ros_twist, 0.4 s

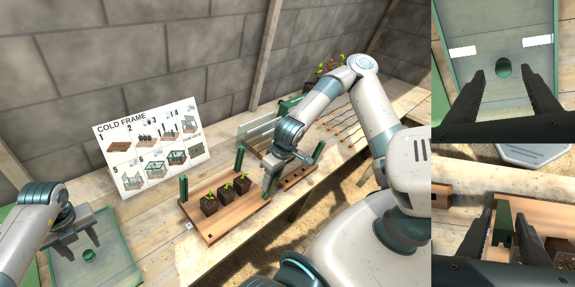R 383 -82 965, -1 0 -100, -12 99 0, 40. L 477 543 927, 0 0 -100, 11 -99 0, 58. Base. Camera 74 390 1612, 62 -42 -67, -51 -86 7

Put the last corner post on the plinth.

right_twist: {linear: {x: -0.002, y: 0.000, z: 0.095}, angular: {x: 0.00, y: 0.00, z: 0.00}}
right_gripper: {position: 0.040}
left_twist: {linear: {x: 0.000, y: 0.000, z: 0.000}, angular: {x: 0.00, y: 0.00, z: 0.00}}
left_gripper: {position: 0.058}
cmd_vel: {linear: {x: 0.000, y: 0.000}, angular: {z: 0.000}}
